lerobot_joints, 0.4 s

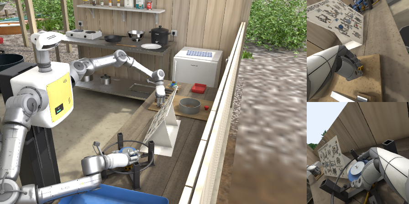R joints 16 56 -33 109 -77 24 -155, 525 -115 121, -10 91 -39, 99 11 0, 86, tips 12 12 135, 25 112 135, 7 115 135, -11 113 131. L joints 54 83 -99 54 -12 65 63, 545 618 30, 0 0 -100, -42 91 0, 7, tips 17 -39 134, 26 -63 136, 7 -62 135, -10 -44 68. Torso joints 731. Base. Camera 875 -1103 933, -19 87 -45, 97 23 3
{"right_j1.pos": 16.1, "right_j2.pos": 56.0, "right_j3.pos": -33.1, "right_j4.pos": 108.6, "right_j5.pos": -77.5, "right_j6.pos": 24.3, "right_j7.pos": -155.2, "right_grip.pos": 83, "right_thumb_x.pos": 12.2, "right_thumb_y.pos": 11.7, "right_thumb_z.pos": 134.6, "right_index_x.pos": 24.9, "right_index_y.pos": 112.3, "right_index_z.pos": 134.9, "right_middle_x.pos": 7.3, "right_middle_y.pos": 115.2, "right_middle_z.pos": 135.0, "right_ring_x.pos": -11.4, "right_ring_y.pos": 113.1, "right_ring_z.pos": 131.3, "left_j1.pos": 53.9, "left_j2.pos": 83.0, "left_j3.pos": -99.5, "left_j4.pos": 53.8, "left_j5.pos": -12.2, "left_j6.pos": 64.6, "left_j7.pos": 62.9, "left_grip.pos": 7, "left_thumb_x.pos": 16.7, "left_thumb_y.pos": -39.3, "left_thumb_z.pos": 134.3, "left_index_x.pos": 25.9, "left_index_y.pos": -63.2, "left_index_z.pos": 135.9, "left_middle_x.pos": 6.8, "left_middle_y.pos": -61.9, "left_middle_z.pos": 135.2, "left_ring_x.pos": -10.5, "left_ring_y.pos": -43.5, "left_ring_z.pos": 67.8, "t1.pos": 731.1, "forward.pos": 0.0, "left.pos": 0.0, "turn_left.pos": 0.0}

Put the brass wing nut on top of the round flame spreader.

{"right_j1.pos": 16.2, "right_j2.pos": 56.0, "right_j3.pos": -33.1, "right_j4.pos": 108.6, "right_j5.pos": -77.4, "right_j6.pos": 24.4, "right_j7.pos": -155.3, "right_grip.pos": 69, "right_thumb_x.pos": 17.3, "right_thumb_y.pos": 42.5, "right_thumb_z.pos": 129.7, "right_index_x.pos": 24.9, "right_index_y.pos": 112.2, "right_index_z.pos": 134.9, "right_middle_x.pos": 7.6, "right_middle_y.pos": 90.5, "right_middle_z.pos": 136.0, "right_ring_x.pos": -11.4, "right_ring_y.pos": 113.1, "right_ring_z.pos": 131.4, "left_j1.pos": 59.7, "left_j2.pos": 88.7, "left_j3.pos": -98.6, "left_j4.pos": 66.3, "left_j5.pos": -20.9, "left_j6.pos": 65.7, "left_j7.pos": 64.4, "left_grip.pos": 0, "left_thumb_x.pos": 17.7, "left_thumb_y.pos": -48.3, "left_thumb_z.pos": 131.4, "left_index_x.pos": 24.8, "left_index_y.pos": -58.0, "left_index_z.pos": 133.6, "left_middle_x.pos": 6.8, "left_middle_y.pos": -57.8, "left_middle_z.pos": 133.2, "left_ring_x.pos": -10.5, "left_ring_y.pos": -44.6, "left_ring_z.pos": 62.8, "t1.pos": 731.2, "forward.pos": 0.0, "left.pos": 0.1, "turn_left.pos": 0.0}
